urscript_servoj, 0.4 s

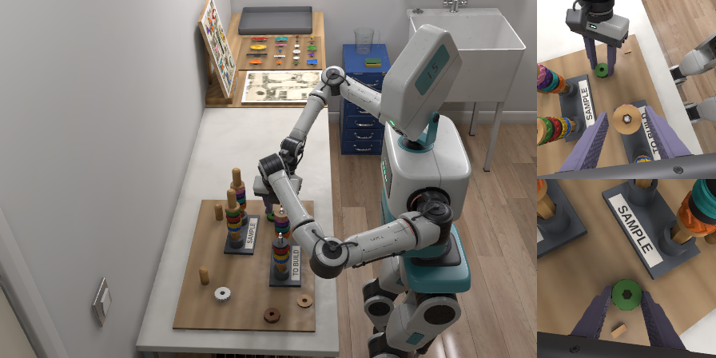R joints 106 42 -124 108 -91 43 15, 496 -131 25, 24 29 -93, 77 -64 0, 48. L joints 90 30 -71 92 -76 91 -35, 461 42 201, -7 -37 -93, -99 16 1, 61. Torso joints 364. Base. Camera 386 1319 1335, 7 -78 -62, -100 -6 -4
servoj([1.8430, 0.7247, -2.1625, 1.8764, -1.5946, 0.7497, 0.2590]) # right
rq_move(159) # right
servoj([1.5630, 0.5207, -1.2363, 1.6074, -1.3327, 1.5942, -0.6032]) # left
rq_move(134) # left
set_torso([0.364])
set_base([0.000, 0.000, 0.0000])

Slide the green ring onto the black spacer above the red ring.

servoj([1.8711, 0.7267, -2.1379, 1.8819, -1.5531, 0.7856, 0.2362]) # right
rq_move(179) # right
servoj([1.5724, 0.5494, -1.2223, 1.6036, -1.3156, 1.6183, -0.6260]) # left
set_base([0.000, 0.000, -0.0002])
